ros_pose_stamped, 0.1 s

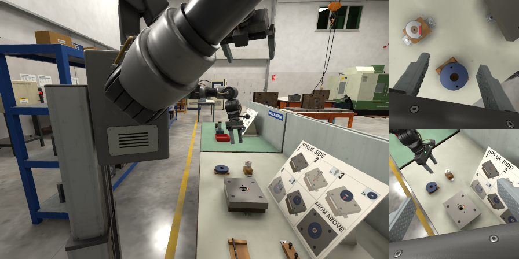R 385 -135 607, 60 55 -58, 68 -73 1, 110. L 588 248 211, 2 -30 -95, -92 -37 10, 64. Base. Camera 68 -622 515, 28 93 -23, 96 -29 0
right_pose: {position: {x: 0.3846, y: -0.1353, z: 0.6072}, orientation: {x: -0.825, y: -0.328, z: -0.430, w: 0.162}}
right_gripper: {position: 0.1100}
left_pose: {position: {x: 0.5877, y: 0.2480, z: 0.2114}, orientation: {x: 0.822, y: -0.548, z: 0.094, w: 0.121}}
left_gripper: {position: 0.0644}
base: {forward: 0.0000, left: 0.0000, turn_left: 0.000}

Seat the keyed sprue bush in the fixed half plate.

right_pose: {position: {x: 0.3845, y: -0.1352, z: 0.6069}, orientation: {x: -0.825, y: -0.329, z: -0.430, w: 0.162}}
left_pose: {position: {x: 0.6287, y: 0.2433, z: 0.1666}, orientation: {x: 0.849, y: -0.524, z: 0.041, w: 0.053}}
base: {forward: -0.0001, left: 0.0000, turn_left: 0.000}
